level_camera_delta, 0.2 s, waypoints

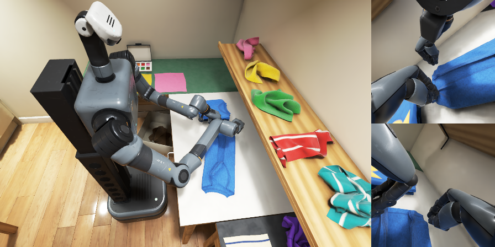R 335 852 665, 15 97 17, 65 -23 72, 0, tips 16 43 123, 24 53 125, 6 52 125, -13 52 121. L 213 855 698, 4 100 0, -99 4 -13, 0, tips 14 -45 122, 24 -49 124, 6 -52 125, -13 -48 121. Base. Camera 1721, 4 77 64, 100 -5 0

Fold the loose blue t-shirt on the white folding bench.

R500504504498500503519t500481500i501512500m500515501r498517500 L500506504500500500501t508467480i498521489m500512493r500500500 B500500500
